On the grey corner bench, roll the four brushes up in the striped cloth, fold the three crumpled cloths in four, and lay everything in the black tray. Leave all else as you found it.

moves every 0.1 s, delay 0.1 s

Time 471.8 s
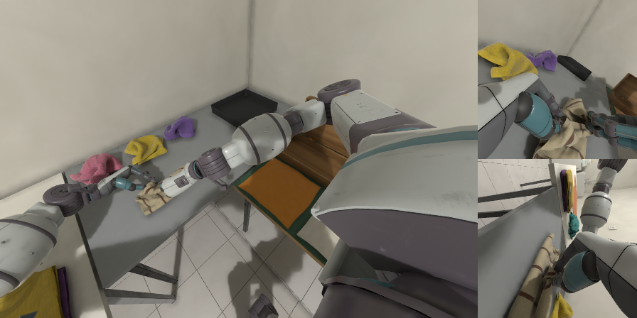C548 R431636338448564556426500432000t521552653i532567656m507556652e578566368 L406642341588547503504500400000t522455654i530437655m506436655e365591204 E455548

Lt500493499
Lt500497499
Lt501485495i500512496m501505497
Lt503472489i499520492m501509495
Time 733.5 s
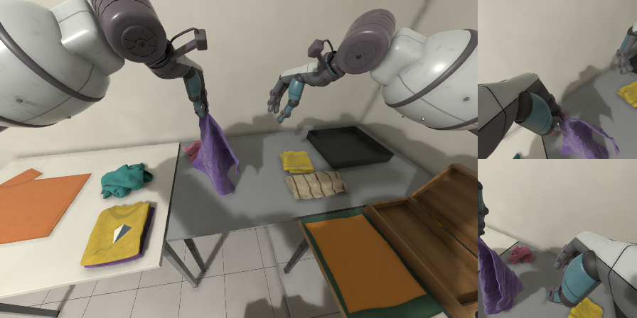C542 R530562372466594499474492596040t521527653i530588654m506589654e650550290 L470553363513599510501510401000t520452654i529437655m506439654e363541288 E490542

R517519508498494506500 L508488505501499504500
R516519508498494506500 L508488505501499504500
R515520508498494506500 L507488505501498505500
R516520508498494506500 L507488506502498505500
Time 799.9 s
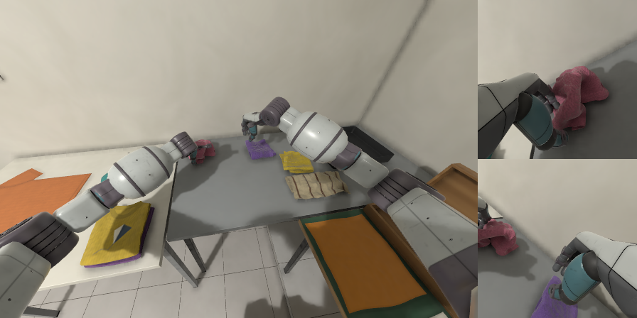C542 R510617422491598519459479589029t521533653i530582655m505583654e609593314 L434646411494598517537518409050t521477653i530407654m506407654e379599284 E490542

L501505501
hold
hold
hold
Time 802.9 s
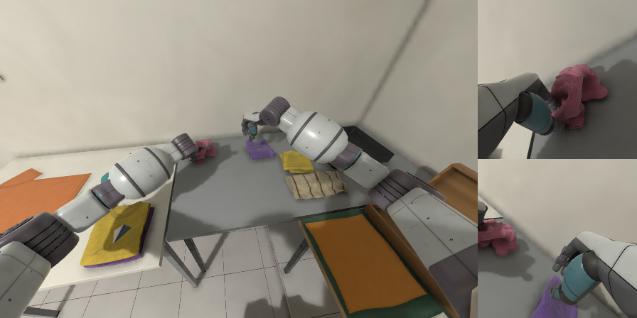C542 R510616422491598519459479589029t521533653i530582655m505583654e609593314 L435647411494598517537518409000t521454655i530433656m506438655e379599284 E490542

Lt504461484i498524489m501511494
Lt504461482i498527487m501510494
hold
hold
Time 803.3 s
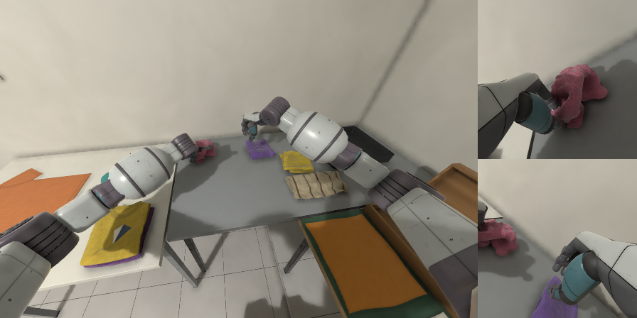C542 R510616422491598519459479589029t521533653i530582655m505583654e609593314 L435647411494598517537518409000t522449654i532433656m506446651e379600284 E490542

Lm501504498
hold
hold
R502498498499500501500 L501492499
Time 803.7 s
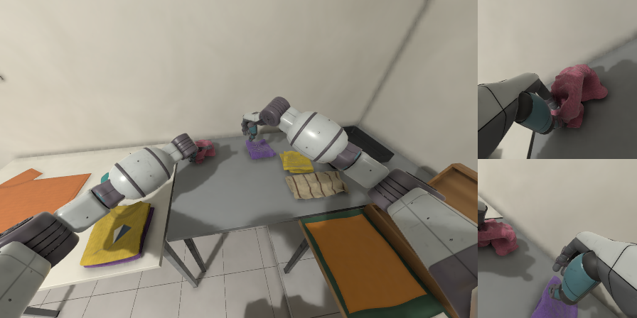C542 R510616422491598519459479589029t521533653i530582655m505583654e609593314 L435647411494598517537518409000t521449654i532433656m506447651e379600284 E490542

R504496496498501502500e506496498 L502483498499501501500
R506493494497501504500e508495497 L503472498
R506491493495501506500e509497496 L505466497499502500500
R506490492495502507500e509498496 L507463496500502499500
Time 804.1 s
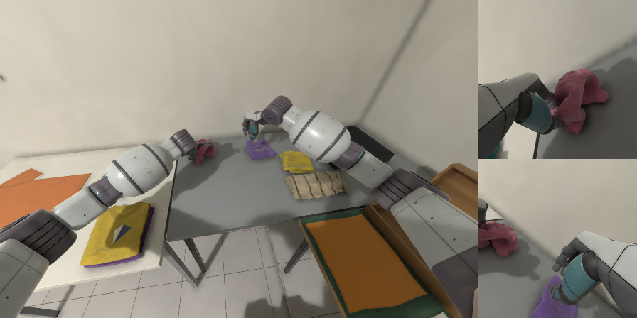C542 R511614420487598516460481590029t521533653i530582655m505583654e612592313 L435639411493598516535518408000t521449654i532433656m506447651e378596285 E490542

R505488491495502507500 L507464495500502499500
R503486491496501507500 L507463495501503497500
R502485491497501507500 L507463494502504495500e490488498
R502485491497502508500 L508465493503504494500e489489497
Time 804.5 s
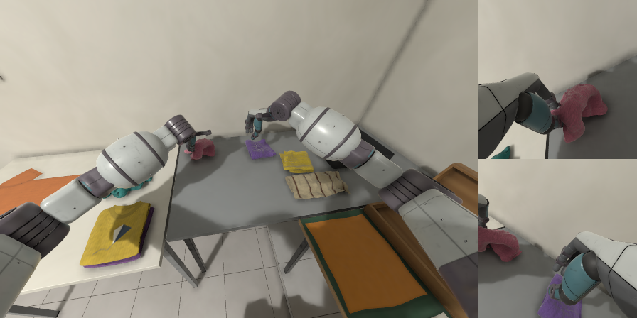C542 R513609416479597510464482592029t521533653i530582655m505583654e615591311 L438625409496598517533518407000t521449654i532433656m506447651e376592286 E490542

R503482491497502508500 L510464493503504493500e491490497
R503481491497501507500 L511466492502504493500e493492497
R502479491498501507500 L511465492502504493500e494492498
R501481490497501508500 L512466491503504493500e494493499
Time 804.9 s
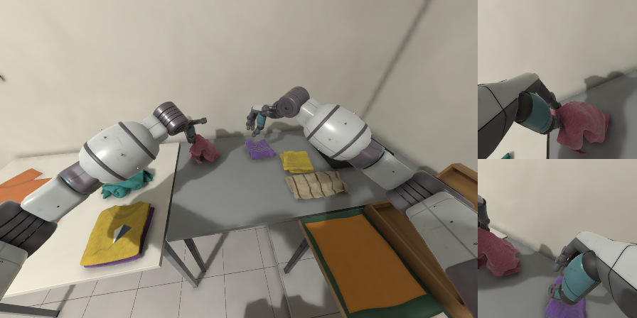C542 R513602413468595507468482593029t521533653i530582655m505583654e619591309 L443610406506598521529519406000t521449654i532433656m506447651e372588284 E490542

R501481491497501508500 L513466491503504494500
R501480492497501508500 L512465492503504494500
R500480491498501508500 L512465493503503493500
R500482491498502508500 L512467492502504492500
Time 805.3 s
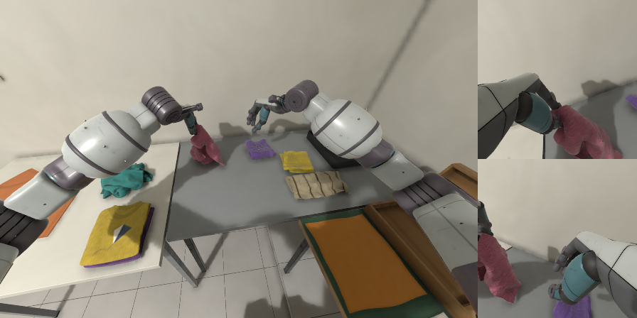C542 R513593408458591504472482594029t521533653i530582655m505583654e622590307 L449595402516595525525520405000t521449654i532432656m506447651e370585284 E490542

R499482491498502509500 L513467492501505492500e497492501
R497482491497502509500 L513466492502505492500e497491501
R496482491497501509500 L513467492502504492500e498493501
R494482490498501509500 L514468491501504492500e499495502
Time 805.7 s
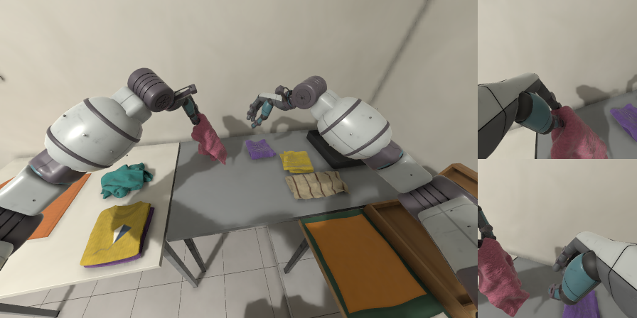C542 R512585405447585503477482596029t521533653i530582655m505583654e624590305 L455581399529592526522520405000t521449654i532432656m506447651e369582285 E490542

R493482491498502509500 L514468492501505492500e500495503
R494484492498502508500 L513472493502504492500e501496503
R494486493499501507500 L511476494502503493500
R495490494499500505500 L509483495501503495500
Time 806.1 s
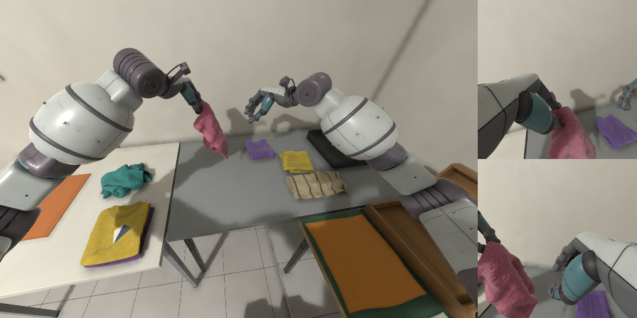C542 R509578401437577502481483597029t521533653i530582655m505583654e624592303 L461567396540588526519520404000t521449653i532432656m506447651e369580286 E490542

R496493496499500504500 L506487497501502497500
L503494498500501498500
hold
L500500500
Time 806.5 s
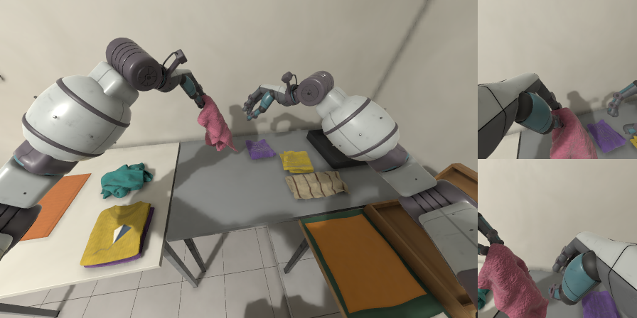C542 R507574399432574501483483597029t521533653i530582655m505583654e624593303 L464561394546585526517520404000t521449653i532432656m506447651e369580286 E490542

hold
hold
hold
hold
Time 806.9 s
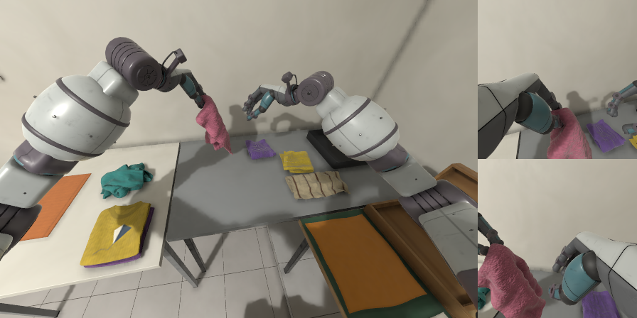C542 R507574399432574501483483597029t521533653i530582655m505583654e624593303 L464561394546585526517520404000t521449653i532432656m506447651e369580286 E490542

hold
hold
hold
hold
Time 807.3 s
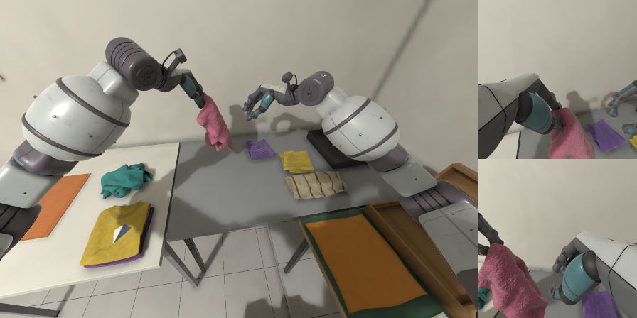C542 R507574399432574501483483597029t521533653i530582655m505583654e624593303 L464561394546585526517520404000t521449653i532432656m506447651e369580286 E490542

hold
hold
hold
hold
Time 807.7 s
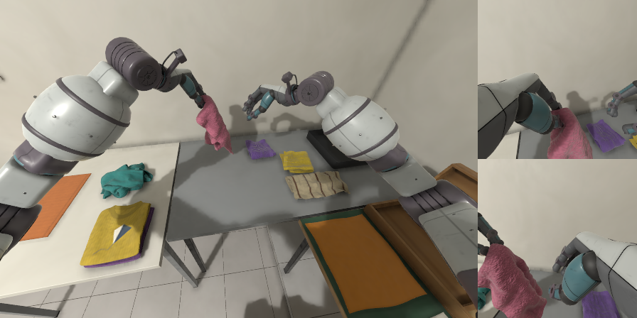C542 R507574399432574501483483597029t521533653i530582655m505583654e624593303 L464561394546585526517520404000t521449653i532432656m506447651e369580286 E490542

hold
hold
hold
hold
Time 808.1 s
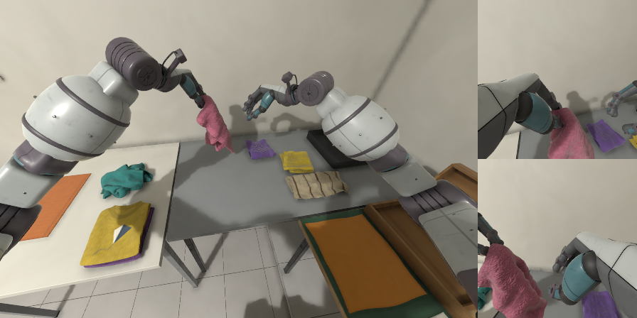C542 R507574399432574501483483597029t521533653i530582655m505583654e624593303 L464561394546585526517520404000t521449653i532432656m506447651e369580286 E490542

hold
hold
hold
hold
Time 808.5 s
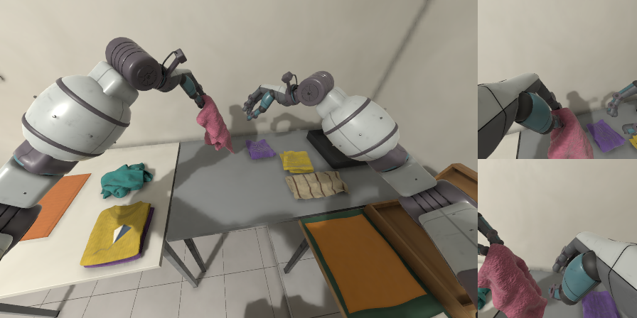C542 R507574399432574501483483597029t521533653i530582655m505583654e624593303 L464561394546585526517520404000t521449653i532432656m506447651e369580286 E490542

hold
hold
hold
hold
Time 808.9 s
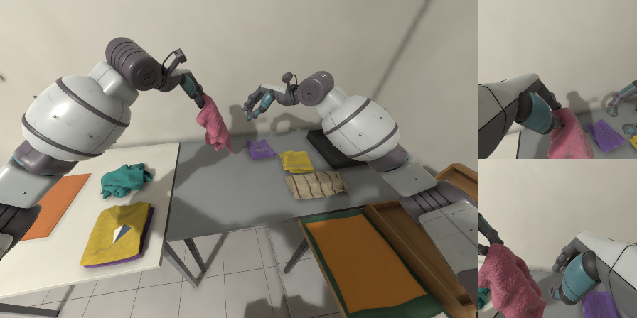C542 R507574399432574501483483597029t521533653i530582655m505583654e624593303 L464561394546585526517520404000t521449653i532432656m506447651e369580286 E490542

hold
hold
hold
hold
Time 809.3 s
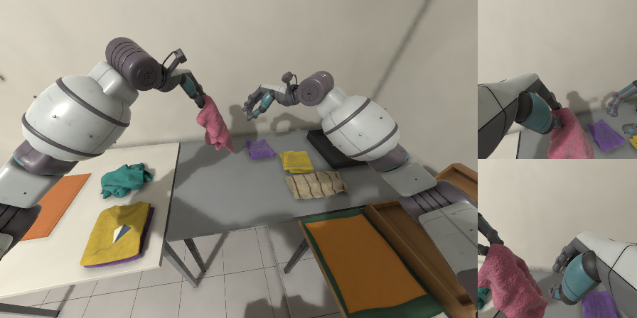C542 R507574399432574501483483597029t521533653i530582655m505583654e624593303 L464561394546585526517520404000t521449653i532432656m506447651e369580286 E490542

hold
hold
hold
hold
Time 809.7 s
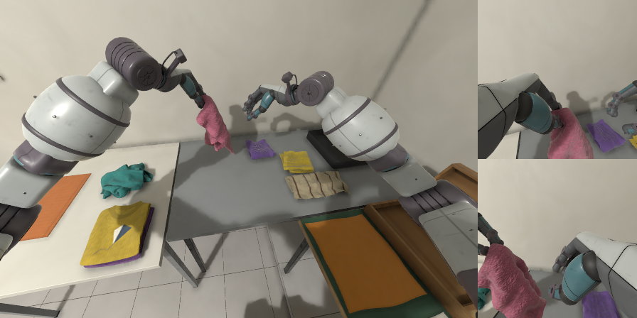C542 R507574399432574501483483597029t521533653i530582655m505583654e624593303 L464561394546585526517520404000t521449653i532432656m506447651e369580286 E490542

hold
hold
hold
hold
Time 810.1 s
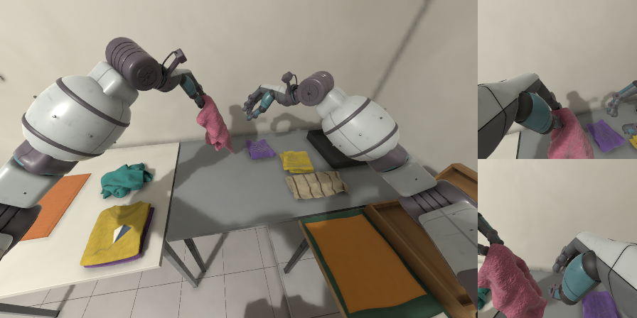C542 R507574399432574501483483597029t521533653i530582655m505583654e624593303 L464561394546585526517520404000t521449653i532432656m506447651e369580286 E490542

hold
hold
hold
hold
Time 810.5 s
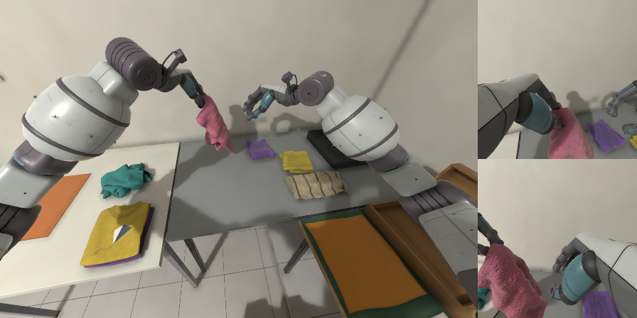C542 R507574399432574501483483597029t521533653i530582655m505583654e624593303 L464561394546585526517520404000t521449653i532432656m506447651e369580286 E490542

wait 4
R502501499501502502500t500498500i500503500m500502500 L500497500500498500500
R504502497503505505500t500496500i500505500m500505500 L499494499501495500500
R506504495505508507500t500496500 L500490498501491500500
R506506494507509509500 L500487497500489500500
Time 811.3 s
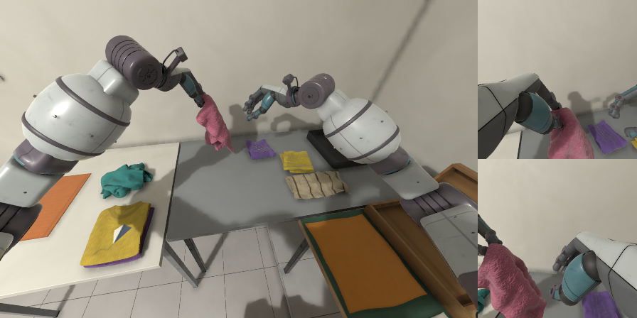C542 R508574398430571505487480597033t521531653i530585655m505585654e626594300 L464560394545585528520520404000t521449653i532432656m506447651e370579287 E490542

R505506494508510510500 L499486498500488500500
R504507494508510510500 L498487499500488500500
R502508494508510510500 L498488499500487500500
R501508495508510510500 L498488498500487501500
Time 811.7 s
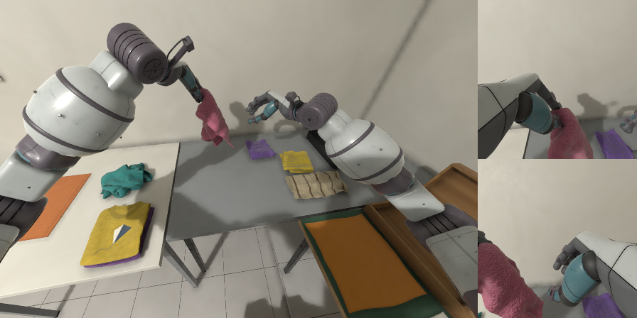C542 R510576397422558525506468594038t521529653i530587655m505588654e627608288 L462554394539585536538520410000t521448653i532432656m506447651e373576292 E490542

R501509495508510510500 L499488498500488501500e508488511
R501509495508510510500 L499489499500488500500e508488511
R500509495509509510500e470545471 L499488499500487500500
R498510496512507508500e467543469 L499490499500487501500
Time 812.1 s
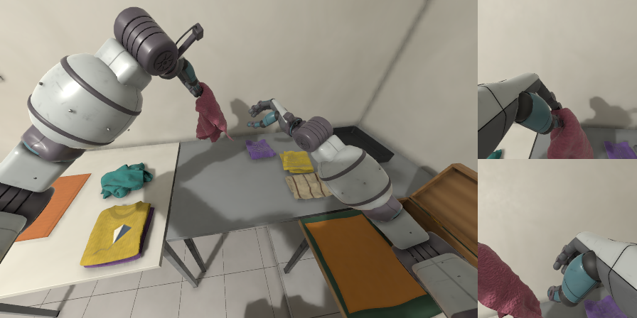C542 R510578395420545540522460589038t521529653i530587655m505588654e620622279 L462550393533585542552521417000t521448653i532432656m506447651e376572295 E490542

R496510496514506507500 L499489499500488501500
R494512496514505507500 L499490499500488500500
R492512496514505506500 L499490499500488500500
R500501499500500500500 L502504500500504501500
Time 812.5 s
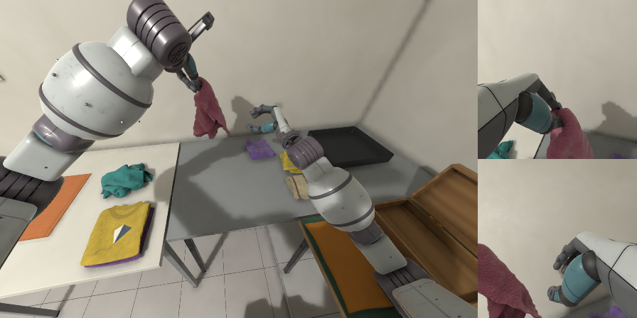C542 R510580395420531551532450580038t521529653i530587655m505588654e609636269 L461546393525584548566521428000t521448653i532432656m506446651e381569300 E490542

hold
hold
R500500500
hold
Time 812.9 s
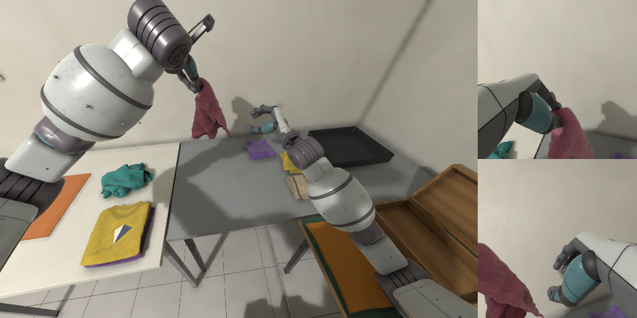C542 R511580394420532552532449580038t521529653i530587655m505588654e610636269 L461547393526585547564521426000t521448653i532432656m506446651e381570299 E490542

R501501500500500500500e504497501
Re508494502
Re510492503
hold
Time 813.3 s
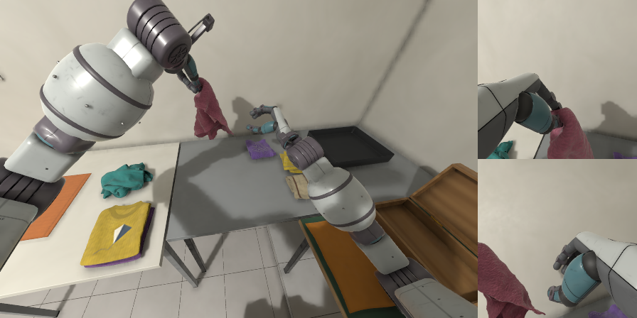C542 R510580394420531552532449580038t521529653i530587655m505588654e612634270 L461546393526585547564521426000t521448653i532432656m506446651e380569299 E490542

hold
hold
hold
hold
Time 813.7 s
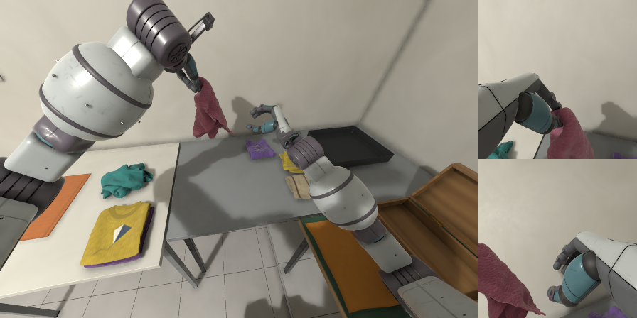C542 R511580394420531552532449580038t521529653i530587655m505588654e612633270 L461546393526585547564521426000t521448653i532432656m506446651e381569299 E490542

hold
R500500500
hold
R500500500
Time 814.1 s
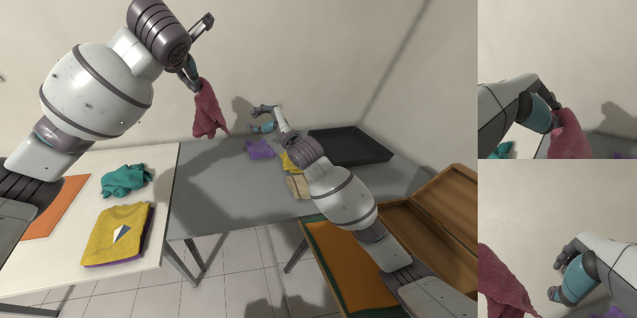C542 R510580394420531552532449580038t521529653i530587655m505588654e612633270 L461546393526585547564521426000t521448653i532432656m506446651e380569299 E490542

hold
hold
hold
Re504497501
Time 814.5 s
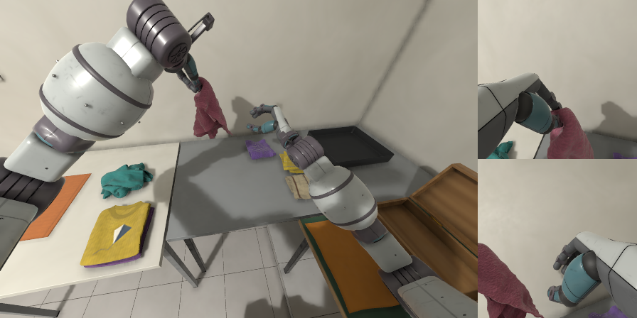C542 R511580394420531552532449580038t521529653i530587655m505588654e612633270 L461546393526585547564521426000t521448653i532432656m506446651e380570299 E490542

Re515487505
Re524478508
R500500500e528473510
R500499500e527471511 L500500500
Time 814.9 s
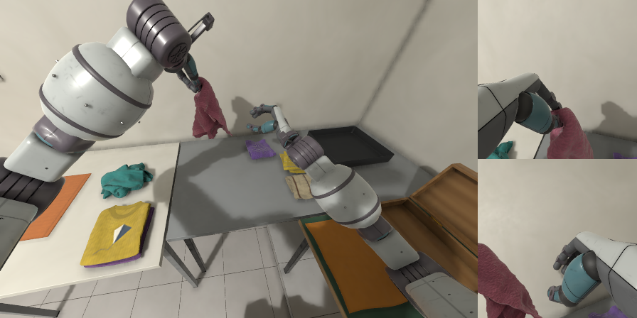C542 R511580394420531552532449580038t521529653i530587655m505588654e618629272 L461546393526585547564521426000t521448653i532432656m506446651e380569299 E490542

Re526469511
Re525468511
Re523468511
R500500500e521468511
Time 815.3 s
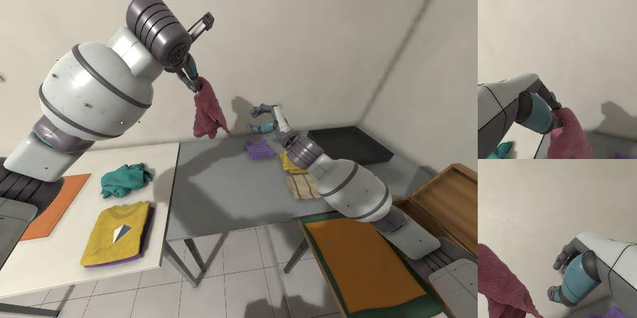C542 R510580394420531552532449580038t521529653i530587655m505588654e628616276 L461546393526585547564521426000t521448653i532432656m506446651e380569299 E490542

Re519467511
Re517467511
R500500500e516468511
Re511477508
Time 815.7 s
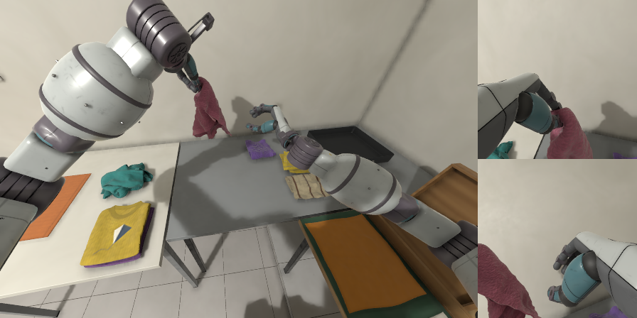C542 R511580394420531552532449580038t521529653i530587655m505588654e638600282 L461546393526585547564521426000t521448653i532432656m506446651e380570299 E490542

hold
hold
hold
hold
hold
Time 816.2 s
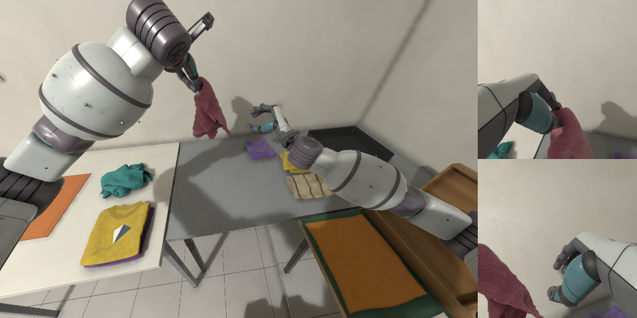C542 R511580394420532552532450580038t521529653i530587655m505588654e639597283 L461546393526585547564521426000t521448653i532432656m506446651e380569299 E490542

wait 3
R497501499 L500497500
R493503498500501501500 L500493500
R488504497499502501500 L500489500
R486505496498502502500e489510505 L500486500
R485505496498502502500e488510506 L500484500
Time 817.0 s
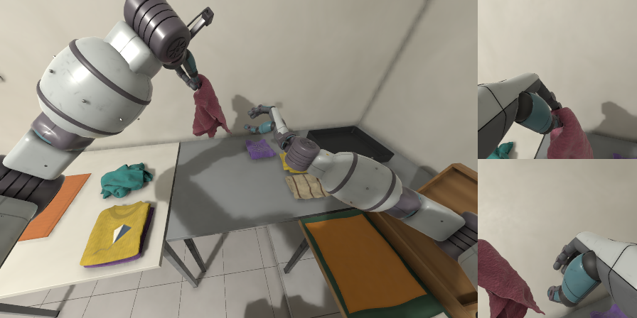C542 R507581393421531553534451580038t521529653i530587655m505588654e635601284 L461543393526585547564521426000t521448653i532432656m506446651e381567300 E490542

R484506496498502502500e486512506 L500484500
R484506496499503501500e485513506 L500485500
R485505496499503501500 L500484500
R487505496498502501500 L500487500
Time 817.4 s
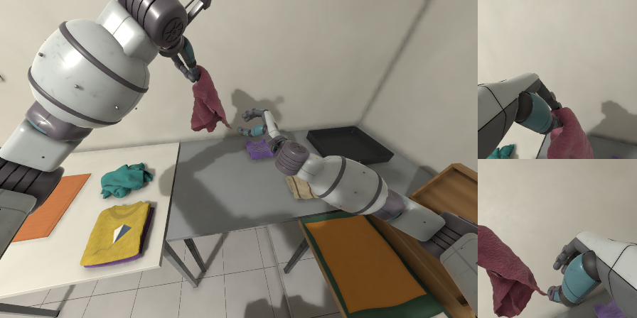C542 R501583392422530554537453580038t521529653i530587655m505588654e631605286 L461537393526585547564521426000t521448653i532432656m506446651e382564302 E490542

R488504497498501501500 L500489500
R491503498499501501500 L500491500
R494502498 L500494500
R497501499 L500497500
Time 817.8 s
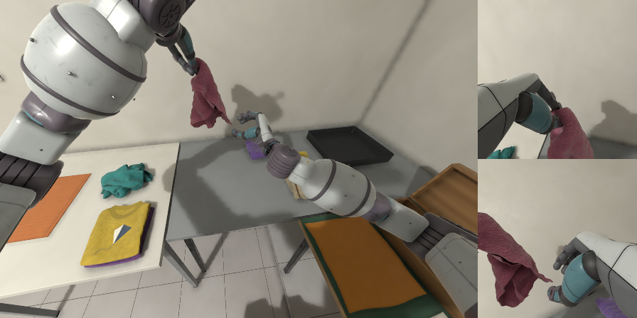C542 R496585391423530556540456580038t521529653i530587655m505588654e626610288 L461532393526585547564521426000t521448653i532432656m506446651e383561303 E490542

hold
hold
hold
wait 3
R498500502
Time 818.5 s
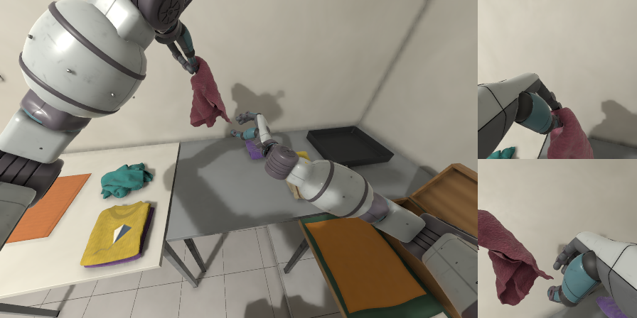C542 R496585391423530556540456580038t521529653i530587655m505588654e625610288 L461531393526585547564521426000t521448653i532432656m506446651e383561303 E490542

R495499504
R492498506
R490497507
R489497508
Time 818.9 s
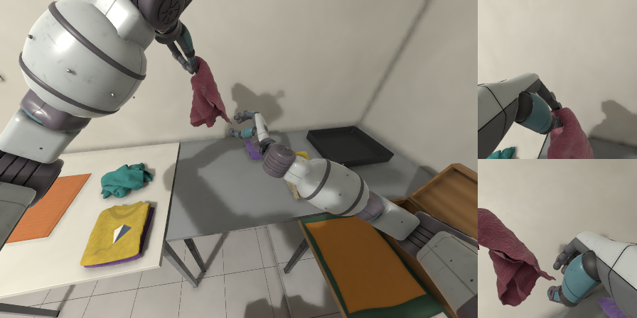C542 R493584393423530556540456580038t521529653i530587655m505588654e622611291 L461531393526585547564521426000t521448653i532432656m506446651e383561303 E490542

R489497509500501501500e488501511
R489497509e488500511
R490497509e489501510
R491497507e490501508
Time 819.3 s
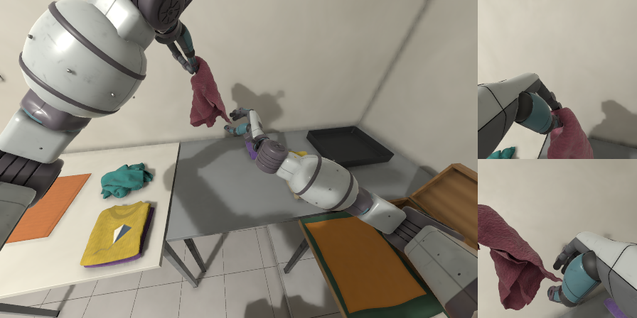C542 R489583396423529556541456580038t521529653i530587655m505588654e618611294 L461531393526585547564521426000t521448653i532432656m506446651e383561303 E490542

R492498505e491501507
R494498505e493500505
R496499504e495500504
Re497500502
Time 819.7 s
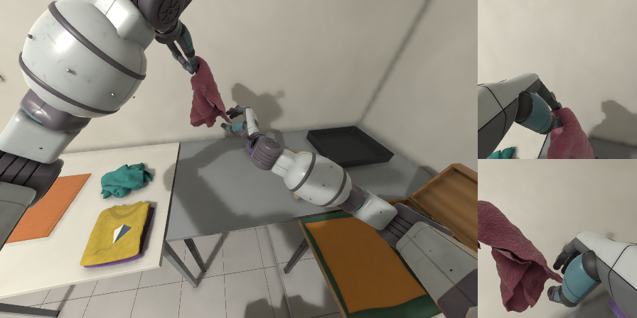C542 R485582399423530556541456580038t521529653i530587655m505588654e614611297 L461531393526585547564521426000t521448653i532432656m506446651e383561303 E490542

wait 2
Rt500503500i500498500m500499500
Rt500506500i500494500m500495500
hold
Rt500504500i500494500m500495500
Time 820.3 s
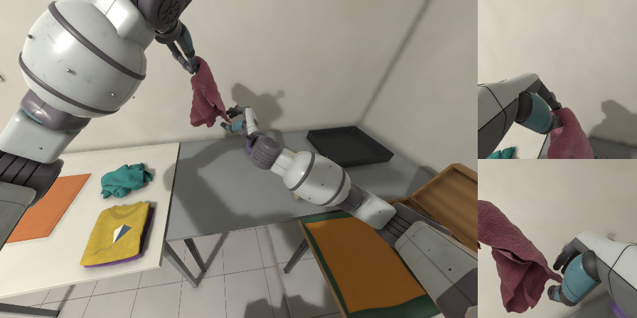C542 R485582399423530556541456580033t521531653i530585655m505586654e614611297 L461531393526585547564521426000t521448653i532432656m506446651e383561303 E490542

Rt500504500i500494500m500495500
Ri500494500m500495500
Rt500504500i500494500m500495500
Rt500504500i500494500m500495500
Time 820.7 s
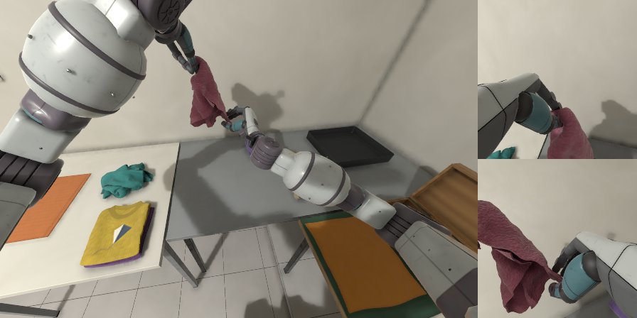C542 R485582399423530556541456580021t522537653i530577655m505579654e614611297 L461531393526585547564521426000t521448653i532432656m506446651e383561303 E490542

Rt500504500i500494500m500495500
Rt500504500i500494500m500495500
Rt500504500i500493500m500495500
Rt500504500i500494499m500495500
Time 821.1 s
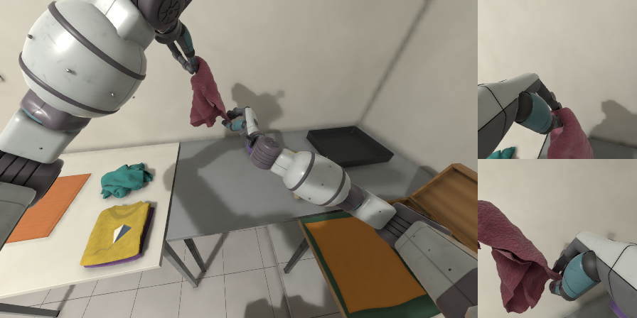C542 R485582399423530556541456580009t522541653i530570655m505573654e614611297 L461531393526585547564521426000t521448653i532432656m506446651e383561303 E490542

Rt500505500i500493499m500495500
Rt499505500i500495499m500495500
Rt500506500m500495500
Rt500503499i500497499m500494500
